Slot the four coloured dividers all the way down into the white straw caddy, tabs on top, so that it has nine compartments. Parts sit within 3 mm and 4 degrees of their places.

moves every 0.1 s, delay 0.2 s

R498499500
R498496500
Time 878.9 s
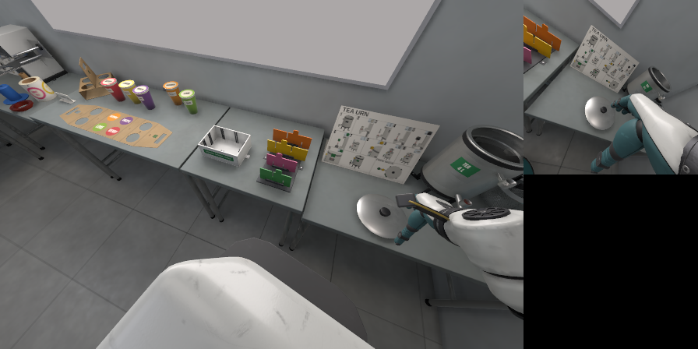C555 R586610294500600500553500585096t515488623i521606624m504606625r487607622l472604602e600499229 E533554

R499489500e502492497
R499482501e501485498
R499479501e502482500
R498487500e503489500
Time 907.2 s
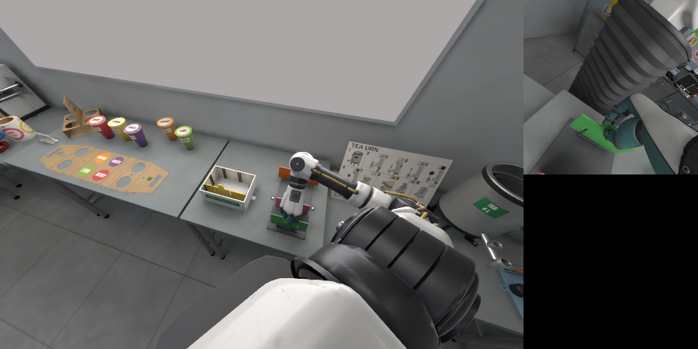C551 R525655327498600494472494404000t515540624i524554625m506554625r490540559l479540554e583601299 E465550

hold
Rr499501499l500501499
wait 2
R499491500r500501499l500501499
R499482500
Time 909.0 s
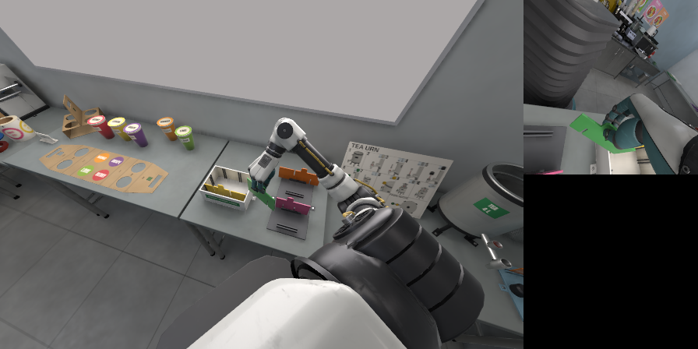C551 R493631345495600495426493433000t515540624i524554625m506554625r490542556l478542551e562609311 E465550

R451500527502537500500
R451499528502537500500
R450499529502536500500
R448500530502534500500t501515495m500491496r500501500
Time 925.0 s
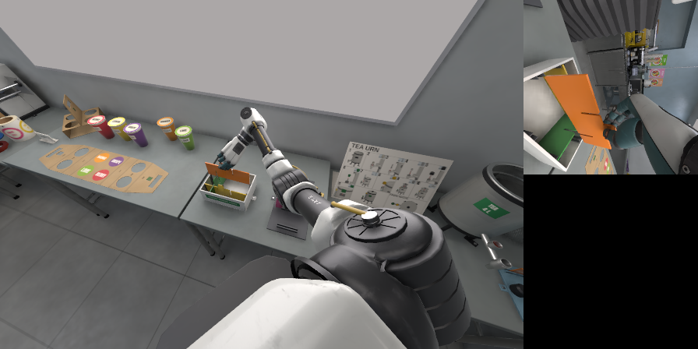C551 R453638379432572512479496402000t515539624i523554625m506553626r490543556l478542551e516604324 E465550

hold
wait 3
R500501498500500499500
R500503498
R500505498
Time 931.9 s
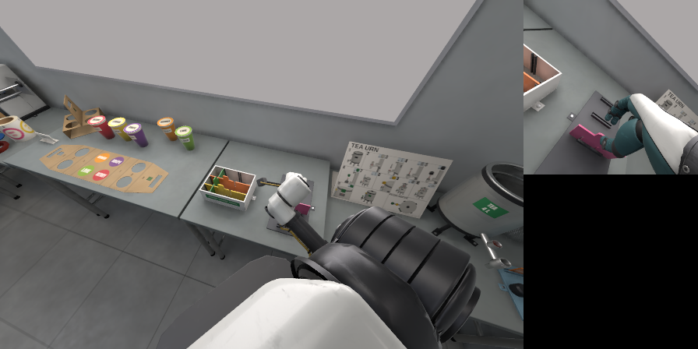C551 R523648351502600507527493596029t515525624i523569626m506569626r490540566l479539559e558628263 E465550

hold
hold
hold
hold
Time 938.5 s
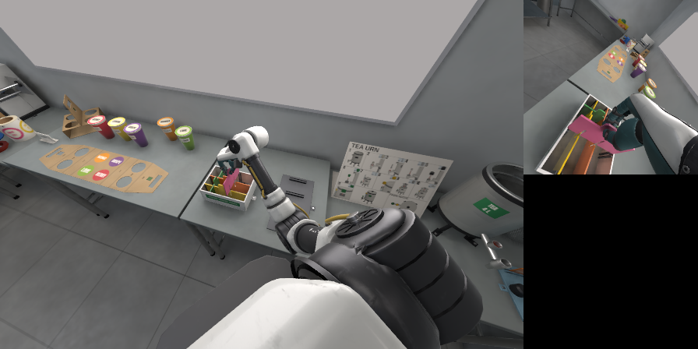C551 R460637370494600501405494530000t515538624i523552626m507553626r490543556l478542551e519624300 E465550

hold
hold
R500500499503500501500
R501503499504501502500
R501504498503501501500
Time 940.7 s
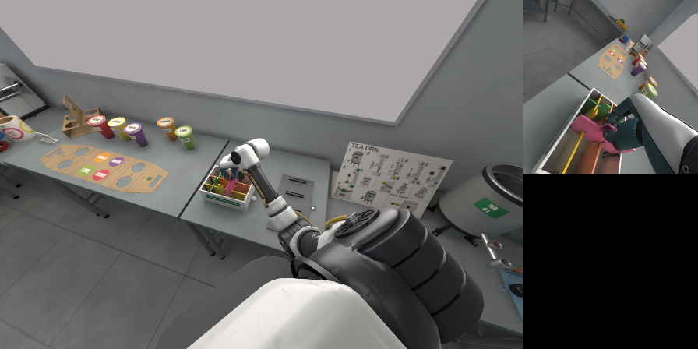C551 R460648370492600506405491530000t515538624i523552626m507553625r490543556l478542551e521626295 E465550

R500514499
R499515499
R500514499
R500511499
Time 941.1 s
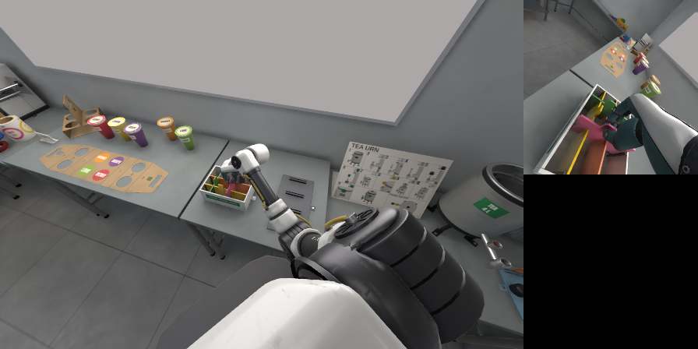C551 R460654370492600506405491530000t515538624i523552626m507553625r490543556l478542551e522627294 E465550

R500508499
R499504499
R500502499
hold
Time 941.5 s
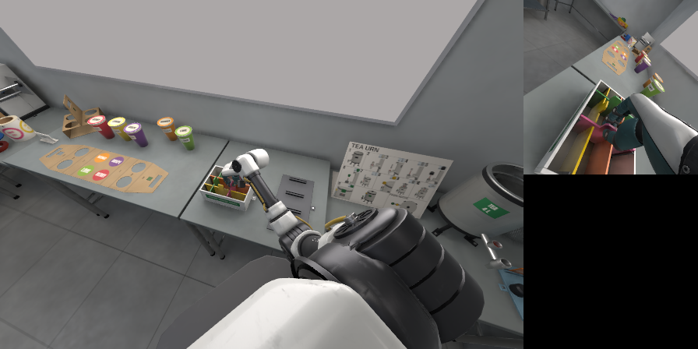C551 R460660370492600506405491530000t515538624i523552626m507553625r490543556l478542551e522628292 E465550

hold
Rt501508498i499496499m499496499
R499499499t500499500i500499500m500499500
R499498499t500498500i500502500m500502500
R499497499t500496500i500504500m500504500
R500490499t500490500i500513500m500513499r500499502l500499501
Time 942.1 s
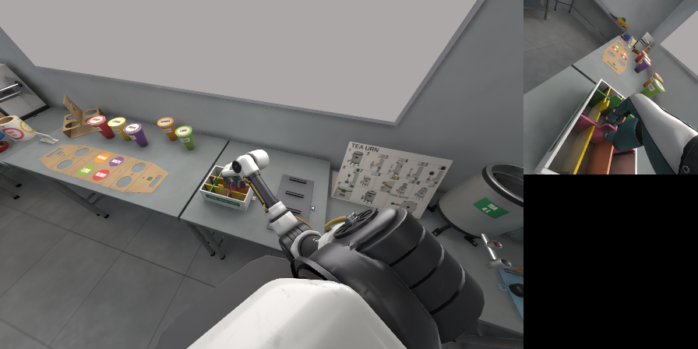C551 R460660370492600506405491530001t515537624i524553626m507553626r490543556l478542551e522628293 E465550

R500481499t500487500i500518500m500515500r500497503l501497503
R500469498t500492500i500512499m500511500r500498506l501498505
R501459496r500499504
R507454491r500500503l500500503
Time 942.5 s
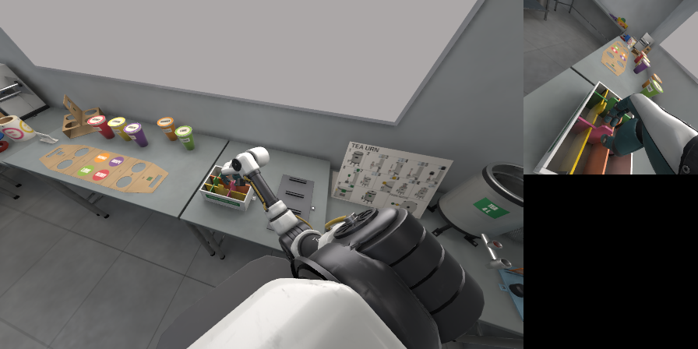C551 R460656370492600506405491530026t515526624i523567626m507566625r490540558l479539553e522627293 E465550

R513456485i500499500r500500502
R519467479r500500502l500500502
R522477477r500500502
R519488480r500500502l500500502
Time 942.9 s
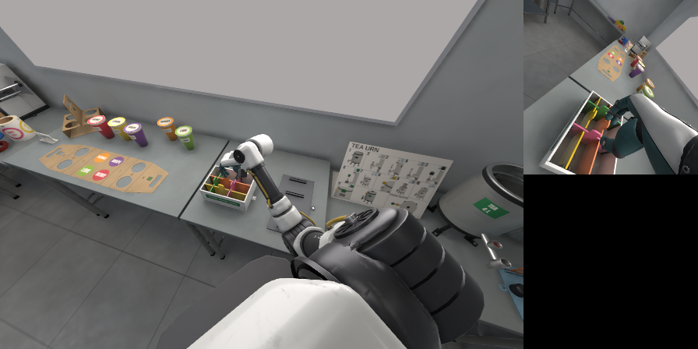C551 R464639366492600506405491530029t515525624i523569625m507569626r490540563l479539557e524627295 E465550

R512494486r500500502
R505497492
hold
hold
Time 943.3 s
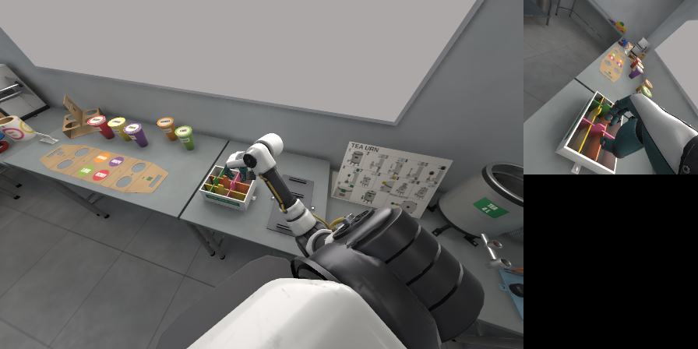C551 R470635360492600506405491530029t515525624i523568625m507569626r490540565l478539559e534627294 E465550

hold
hold
hold
hold
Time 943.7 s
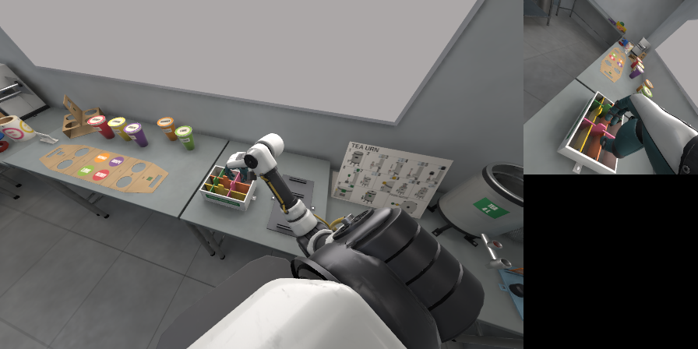C551 R471635359492600506405491530029t515525624i523568625m507569626r490540566l478539559e535627293 E465550

hold
hold
hold
hold
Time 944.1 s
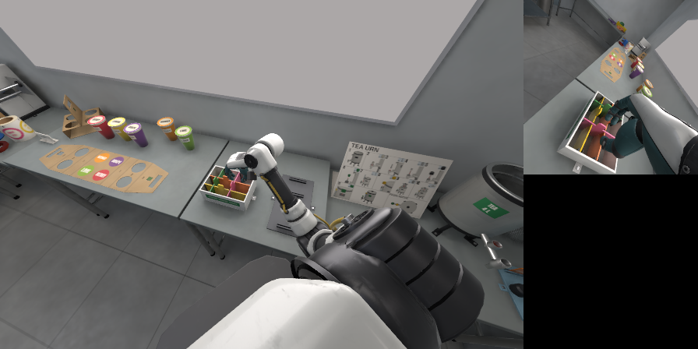C551 R471635359492600506405491530029t515525624i523568625m507569626r490540566l478539559e535627293 E465550

hold
hold
hold
hold
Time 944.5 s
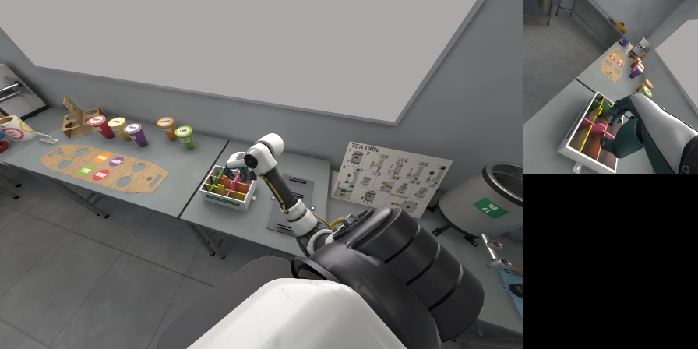C551 R471635359492600506405491530029t515525624i523568625m507569626r490540566l478539559e535627293 E465550

done
